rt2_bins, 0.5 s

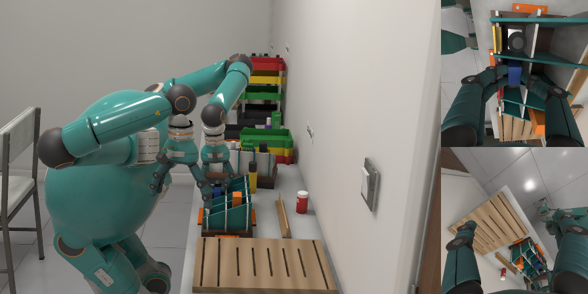R 226 -486 215, 0 0 -100, -87 49 0, 126, tips 0 -75 145, 12 74 146, -12 74 146. L 309 -105 72, 7 -2 -100, 100 -1 7, 18, tips 0 18 146, 12 -17 147, -12 -17 147. Base. Camera 318 -1676 754, 0 94 -33, 100 1 2

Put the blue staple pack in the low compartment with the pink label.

0 128 128 128 128 128 128 0 128 128 128 128 128 128 128 128 128 128 128 128 128 128 128 200 128 137 130 128 120 129 128 119 130 128 128 128
